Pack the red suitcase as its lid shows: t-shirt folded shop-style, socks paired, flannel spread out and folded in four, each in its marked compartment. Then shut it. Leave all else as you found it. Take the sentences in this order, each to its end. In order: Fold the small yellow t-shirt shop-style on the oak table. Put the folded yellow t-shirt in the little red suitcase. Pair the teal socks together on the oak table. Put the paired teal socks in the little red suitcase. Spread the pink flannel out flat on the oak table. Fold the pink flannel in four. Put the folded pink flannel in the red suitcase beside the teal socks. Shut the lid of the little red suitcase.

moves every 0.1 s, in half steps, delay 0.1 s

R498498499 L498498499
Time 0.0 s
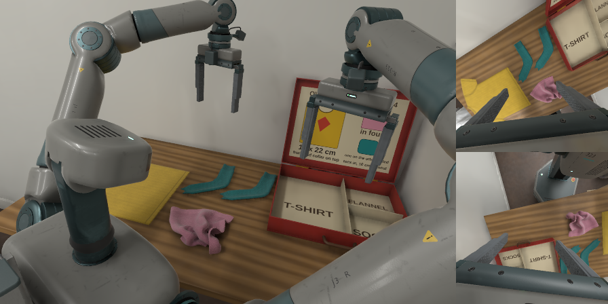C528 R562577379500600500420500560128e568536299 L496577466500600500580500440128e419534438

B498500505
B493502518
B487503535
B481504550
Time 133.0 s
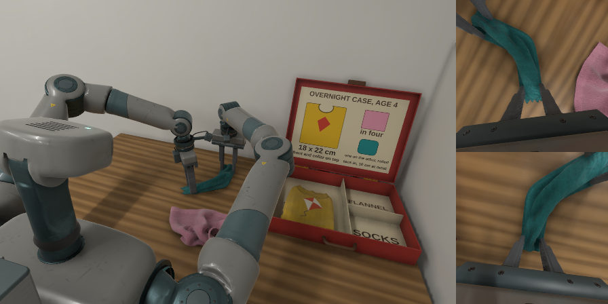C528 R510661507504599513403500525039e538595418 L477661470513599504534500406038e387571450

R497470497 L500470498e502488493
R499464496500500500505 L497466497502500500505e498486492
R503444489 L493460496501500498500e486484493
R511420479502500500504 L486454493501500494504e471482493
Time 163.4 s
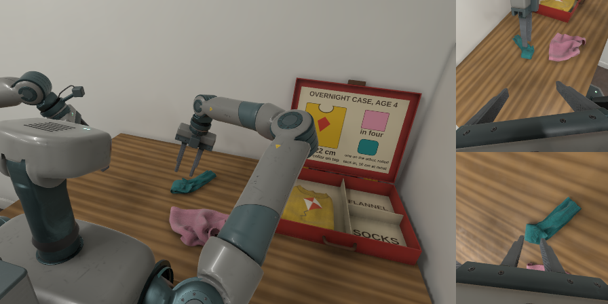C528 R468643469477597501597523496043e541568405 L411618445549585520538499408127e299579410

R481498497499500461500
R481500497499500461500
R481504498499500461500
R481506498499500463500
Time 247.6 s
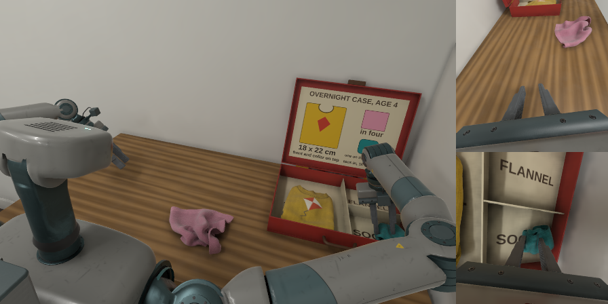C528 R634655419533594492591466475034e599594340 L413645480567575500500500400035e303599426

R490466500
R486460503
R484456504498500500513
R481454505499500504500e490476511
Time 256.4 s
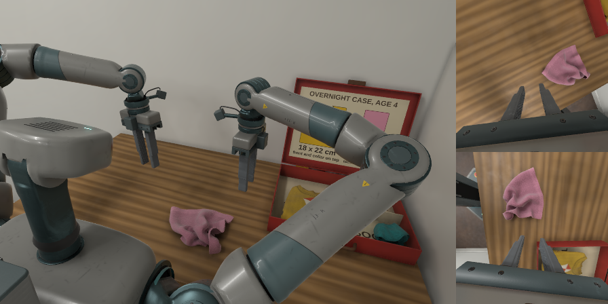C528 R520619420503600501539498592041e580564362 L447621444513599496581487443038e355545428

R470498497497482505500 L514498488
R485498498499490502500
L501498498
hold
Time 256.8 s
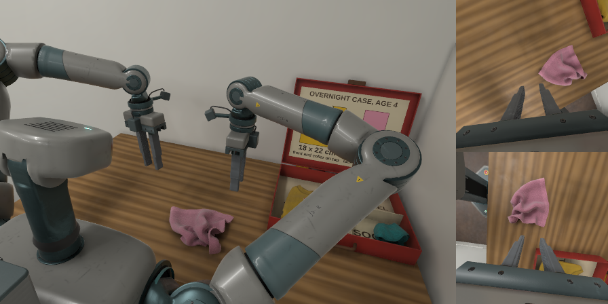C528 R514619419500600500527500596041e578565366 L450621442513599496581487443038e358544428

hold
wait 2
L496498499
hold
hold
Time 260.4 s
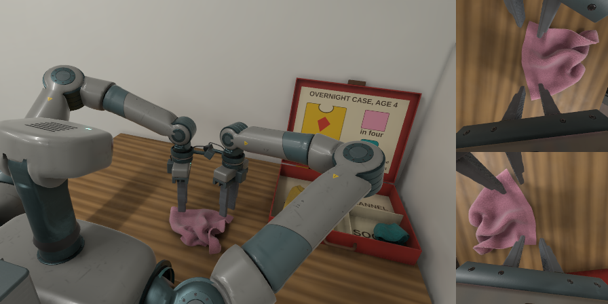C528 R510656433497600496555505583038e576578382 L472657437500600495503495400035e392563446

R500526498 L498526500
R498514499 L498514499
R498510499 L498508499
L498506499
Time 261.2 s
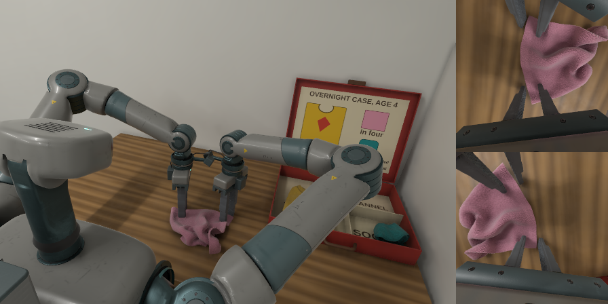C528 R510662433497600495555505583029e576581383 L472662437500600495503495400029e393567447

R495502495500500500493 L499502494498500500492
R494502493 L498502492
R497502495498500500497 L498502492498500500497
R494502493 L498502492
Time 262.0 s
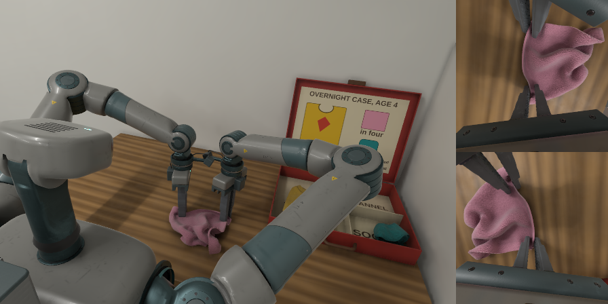C528 R508662432496600494555507583012e576581383 L473662435500600493503493400011e392567448

R496502493495500503494 L498502492494500501495
R494502491493500504494 L498502490492500500495
R494502491491500506500 L498502490490500500500e498514509
L498502492492500500500e499510506
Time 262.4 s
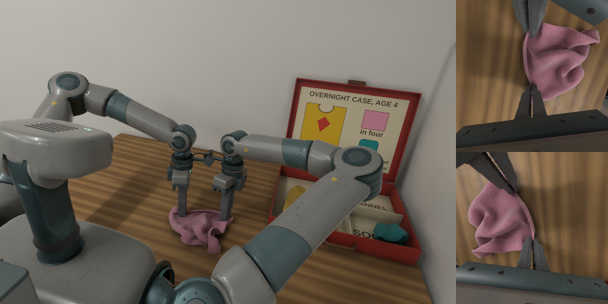C528 R508662431493599490555512583005e576582383 L473662434500599488503488401004e392569449

hold
R497502497498500500490
hold
hold
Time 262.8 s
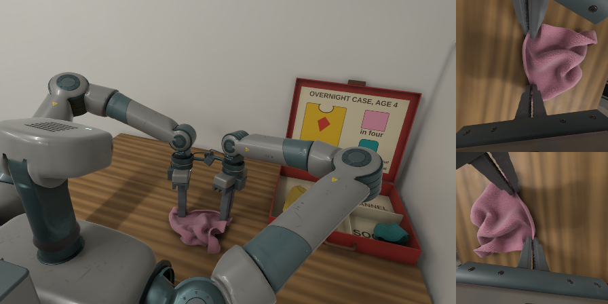C528 R507662430492599488555514583005e576582383 L473662433500599487504487401004e392569449

R498488499502500500500 L497488497502502500500
R499474496506498499500 L495474497505504497500
R499460496508498498500 L494458499507506496500
R499450496510496498500 L492450502507506496500
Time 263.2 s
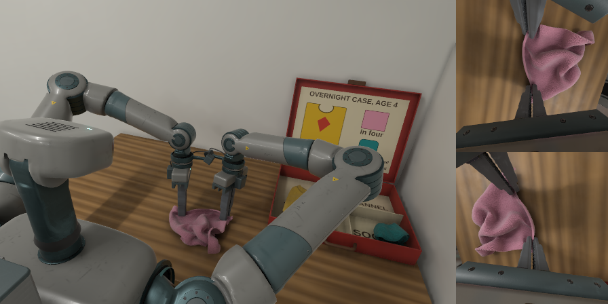C528 R508660430492599490554512583005e577581383 L472660433501599488502488401004e391568448

R500446498508496498500 L493446504508504498500
R498444500508496498500e496470483 L493442506508504498500e486468483
R498442500508496498500 L494440508510504498500e485466479
R498440499508496498500 L492438508510504498500e481468480
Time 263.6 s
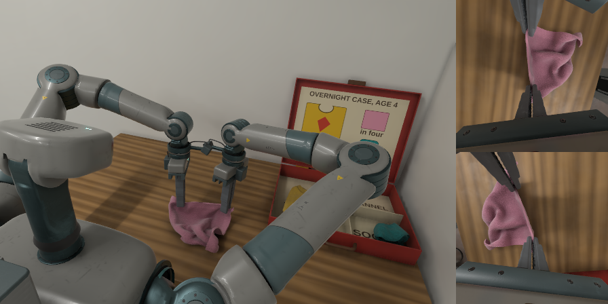C528 R508649430494600496553507585004e576575378 L471649434502600494499494400004e387561444

R498436500508496498500 L491436513507504496500e479472482
R498434507508496498500 L490434517507504496500
R496432516510496498500 L490432525508504498500
R495432522510498498500 L491430531510506498500
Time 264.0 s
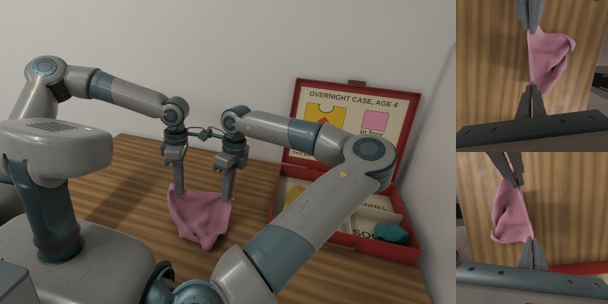C528 R507638431495600501551502586004e575570376 L470638437504600498496499400004e383556441

R496428532510498498500 L491428537508504498500
R495428538508496498500 L492428543508504498500e483482488
R494428545508496498500 L492428549508504498500e486484487
R493428549510496498500 L493430553510504498500e489486488
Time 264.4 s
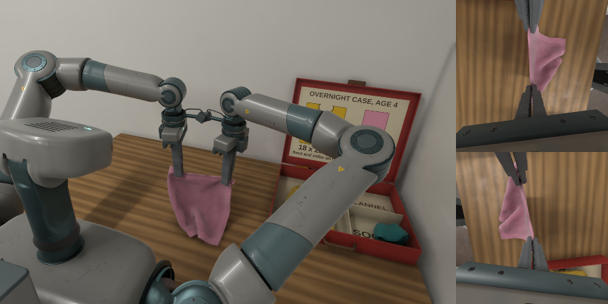C528 R507627437495600505549498587004e573567376 L469627444506600502494503400004e381554439

R494430553510498498500 L493432557510504498500e492492492
R495432557510496498500 L494434561510504498500e497492495
R496438559510496498500 L495438563510506498500e499496496
R496442561510496498500 L495442563510506498500e501498498
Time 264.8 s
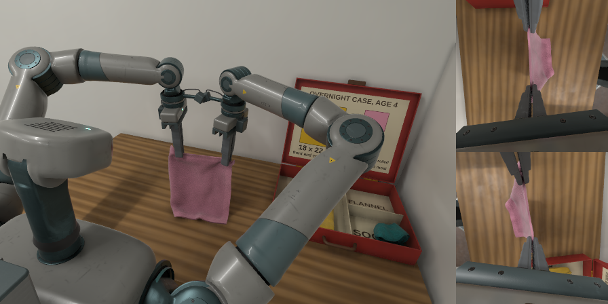C528 R506614448496599511547493588004e566561380 L469614455508599508491509401004e379551437

R498448558510498498500 L497448563510504498500e506500499
R500450558510498498500 L497452563510504498500e508500500
R502454557510498498500 L499458562510504498500e511502501
R502458559510496498500 L499460562510504498500e513504503
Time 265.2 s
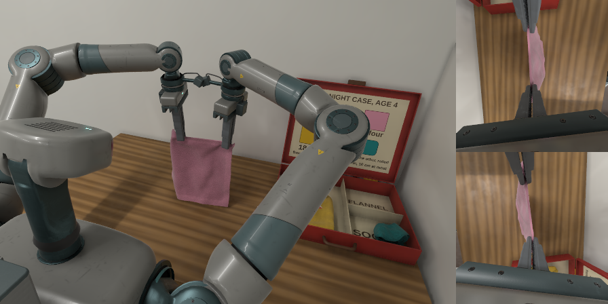C528 R506606457497599515546488588004e562559383 L468606465510599512488513402004e380550437

R503462561509496496500 L502462565510504498500e517506504
R503464561511496495500 L502464565510504498500e520506505
R505466561512498497500 L504468567510504498500e522508507
R505468563512498497500 L504470567510504498500e524510506
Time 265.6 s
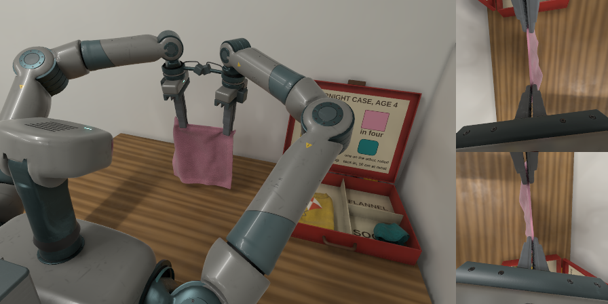C528 R506600468498598520544483588004e555557387 L469600477512598517486518403004e382551437

R505472563510496498500 L504472565510504498500e527512508
R505474563510496498500 L504474565510504498500e529512507
R505478561 L505478563e532514506
R506480556506498499500 L504480559506502499500e537514507
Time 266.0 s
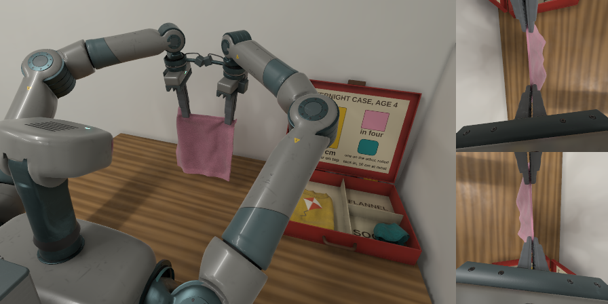C528 R507595479498597525542478588004e549557392 L470595489514597521484523404004e386552438

R507484554 L506484556e543516508
R506486550 L505486552e545518507
R505488546 L504488549e549518507
R504490540 L504490540
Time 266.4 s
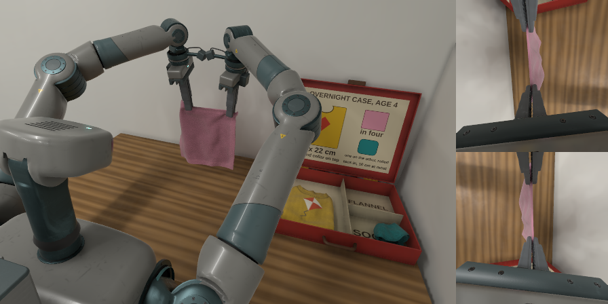C528 R508592489498596526541477588004e542558397 L471592499515596522483524404004e393554439

R502492526 L502492526
L501496512
hold
hold
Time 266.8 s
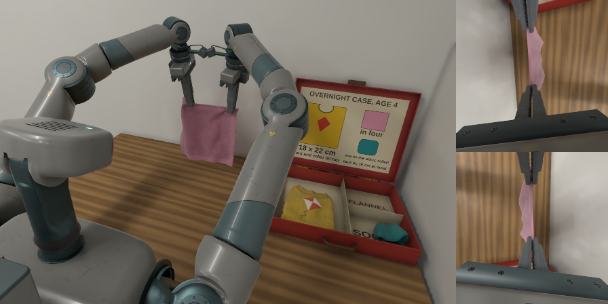C528 R509591493498596526541477588004e536558401 L472592504514596522483525405004e398556440

hold
hold
hold
hold
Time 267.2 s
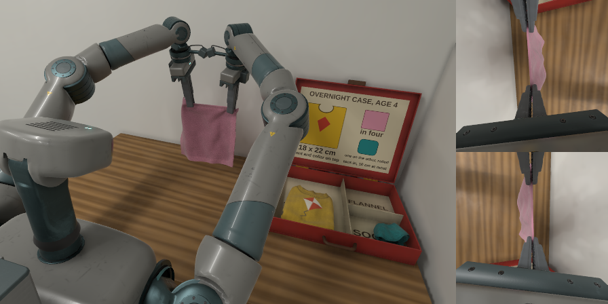C528 R509591493498596527541476588004e537558401 L472592504514596523483525405004e398556440

hold
R499512496504500499500 L497510497502500500500
R499526496506502499500 L497526497504500499500
R501540494506502499500 L497540497506500499500
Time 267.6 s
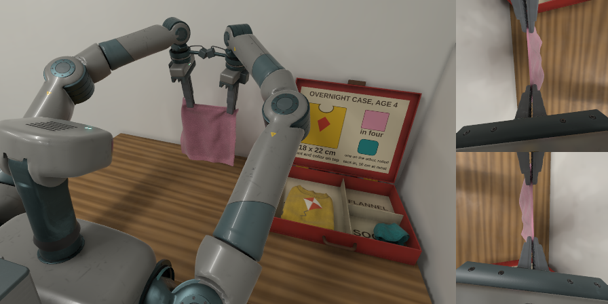C528 R509592493499596528541475588004e537558401 L472593503515596523483525405004e398556440

R499544494506500499500 L497546495508500498500
R498550492506500499500 L496550493e464512511
R498552490508500498500 L496552491506498499500
R497556486508500498500 L495556487506498499500
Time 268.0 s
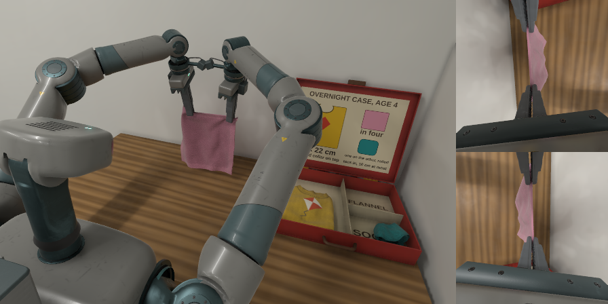C528 R509602493500595532541471586004e546562398 L471602503516595527484530406004e389558442

R496556483506500499500e537516485 L494558483508498498500
R494560475506500499500 L492560475507500496500
R492560467506500499500 L490560467505500497500
R488562458506500499500 L486562460506500499500e458508506
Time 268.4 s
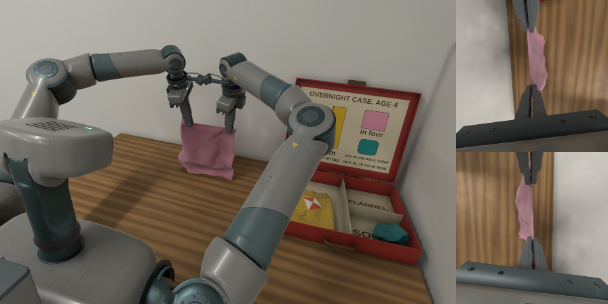C528 R508612489501593535541467585004e553564395 L470612499517593532485534407004e381559444

R487562454506500499500 L487564454506500499500e462506503
R488562450506502499500 L484562450506500499500e463504501
R487562448506502499500 L485562448506500499500
R485562448506500499500 L483562449506500499500
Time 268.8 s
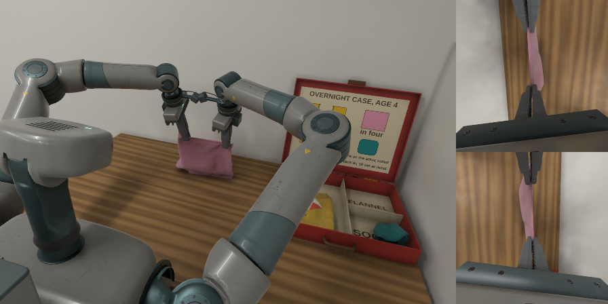C528 R506624481502592539541463583004e560566391 L468624491518592535485538409004e374560444

R485564448506500499500 L485564448506498499500
R487564446506500499500 L483564449506498499500
R486562444506500499500 L483564447506500499500e484506502
R484558444506500499500 L482560445506500499500e488502501
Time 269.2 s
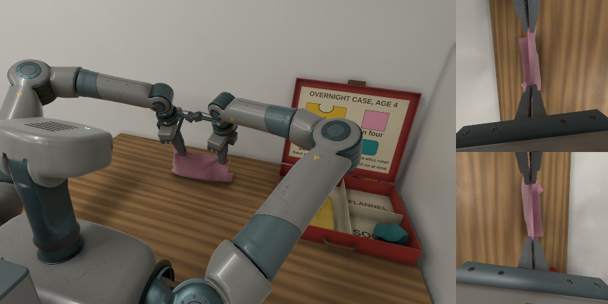C528 R503634473503591542541460582004e564568388 L466634484519590539486541410004e371561444

R484556442505500497500 L482556443506500499500e492502500
R484554442505502497500 L482552443506498499500e496504501
R486550442506502499500 L484550442506500499500e499504502
R486546442506500499500 L484546442506500499500e502502501
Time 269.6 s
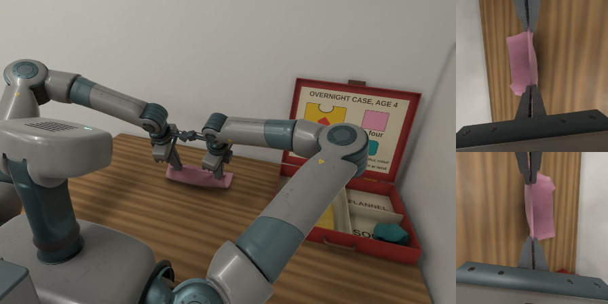C528 R501644464505589546541456580004e567570386 L464644474520589542487545412004e369561444

R486540442506500499500 L484540442506500499500
R484538442506500499500e502504500 L484536442
R484532442506502499500 L482532445506498499500
R484528444506500499500 L482530445
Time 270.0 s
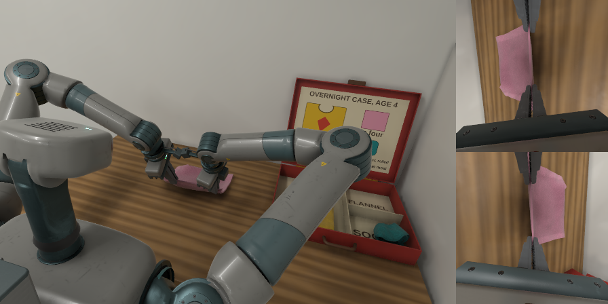C528 R498652453505587550541453578004e569571385 L461652463521587546488548413004e369560443

R487526446503500497500 L483528447504500501500
R488524450 L486524450502500501500
R488522451 L486520452
R487518456 L487516456
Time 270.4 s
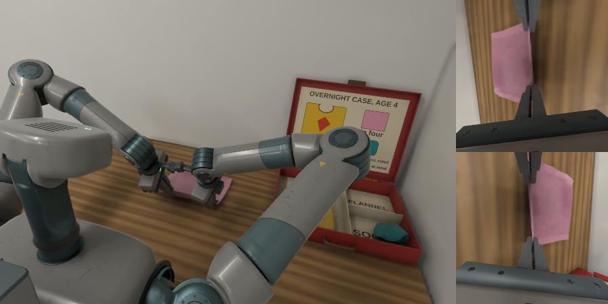C528 R496656445506586551540451577004e568572386 L458656455521586547488550414004e371561444

R490512461e493498506 L489514462
R493506473 L491508473
hold
L497500495
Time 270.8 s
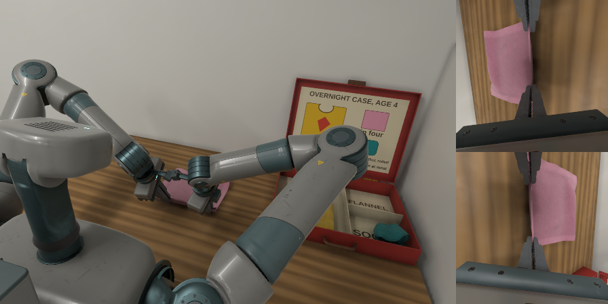C528 R494658439506586551540451577004e568572387 L457658449521586547488550414004e373561444

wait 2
R500498500502500500500
R500500498498500500510 L498500499498500500503
R499504496492500502504 L497502497492500502500
R496506493484500504500 L499504494484500504509
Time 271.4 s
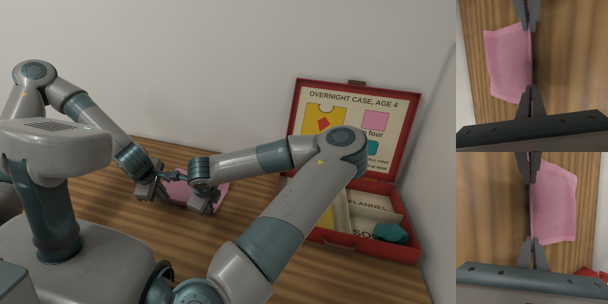C528 R494659439506586551540451578014e568572387 L457659449520586547488550414005e373561444

R494506491477498506508 L497506488475502506500e484506502
R493504487471498507520 L497506486471502507512
R492502485469498510500 L498502482467504508500
R491498482467498510512 L498500482467504508512
